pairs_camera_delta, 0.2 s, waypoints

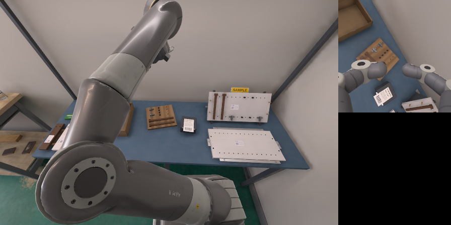R -86 -237 612, -25 7 97, 58 -79 21, 22, tips 0 -24 158, 30 125 157, 0 22 160, -30 125 157. Base. Head -1 50. Camera 877, 0 -65 -76

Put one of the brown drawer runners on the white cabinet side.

position x=+0 y=+0 z=+0 rotation rx=+0.0 ry=-0.1 rz=+0.0 grip=-1 thumb thumb_x=+0 thumb_y=+0 thumb_z=+0 index index_x=+0 index_y=+1 index_z=+0 middle middle_x=+0 middle_y=+0 middle_z=+0 ring ring_x=+0 ring_y=+1 ring_z=+0 | base forward=+0 left=+0 turn_left=+4.1
